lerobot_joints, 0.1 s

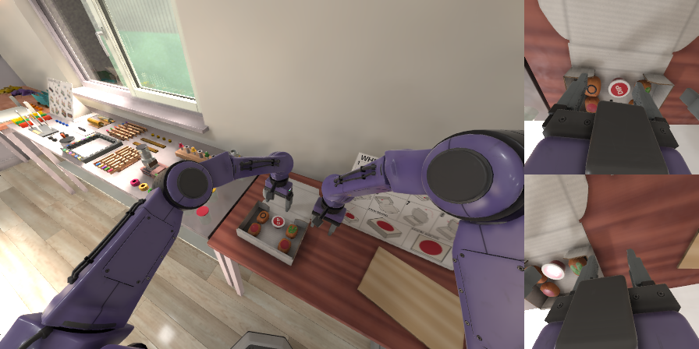R joints 135 -5 8 99 8 -41 48, 508 -173 79, 0 0 -100, -44 -90 0, 55. L joints 106 -7 41 52 -18 -76 33, 597 -3 85, -2 -4 -100, -46 -89 4, 83. Torso joints 785. Base. Camera 133 8 667, 73 9 -68, 12 -99 0
{"right_j1.pos": 135.0, "right_j2.pos": -5.2, "right_j3.pos": 7.9, "right_j4.pos": 99.3, "right_j5.pos": 7.8, "right_j6.pos": -41.4, "right_j7.pos": 48.4, "right_grip.pos": 58, "left_j1.pos": 105.7, "left_j2.pos": -6.9, "left_j3.pos": 40.9, "left_j4.pos": 52.1, "left_j5.pos": -17.8, "left_j6.pos": -76.0, "left_j7.pos": 32.9, "left_grip.pos": 89, "t1.pos": 784.5, "forward.pos": 0.0, "left.pos": 0.0, "turn_left.pos": 0.0}

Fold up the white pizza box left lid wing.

{"right_j1.pos": 135.1, "right_j2.pos": -5.4, "right_j3.pos": 7.3, "right_j4.pos": 99.4, "right_j5.pos": 8.3, "right_j6.pos": -41.6, "right_j7.pos": 49.5, "right_grip.pos": 57, "left_j1.pos": 104.4, "left_j2.pos": -8.5, "left_j3.pos": 41.2, "left_j4.pos": 49.3, "left_j5.pos": -17.2, "left_j6.pos": -76.8, "left_j7.pos": 32.6, "left_grip.pos": 89, "t1.pos": 784.6, "forward.pos": 0.0, "left.pos": 0.0, "turn_left.pos": 0.0}
